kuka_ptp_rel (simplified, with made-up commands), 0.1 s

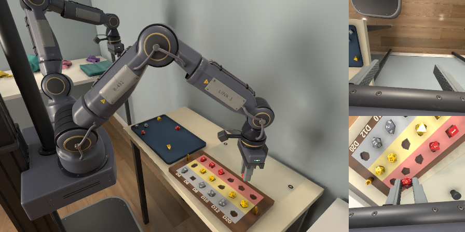R joints 11 41 -34 77 7 56 -6, 481 -487 862, 0 0 -100, 54 84 0, 21. L joints -12 2 -20 103 -20 73 -3, 371 329 1039, 0 0 -100, 0 100 0, 110. Torso joints 486. Base. Camera 32 -793 1363, 46 74 -49, 84 -53 -2

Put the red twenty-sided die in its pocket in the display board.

R: PTP_REL {A1 1.85, A2 0.88, A3 0.39, A4 -2.08, A5 0.40, A6 0.80, A7 -1.20}
R: GRIP(0.0)
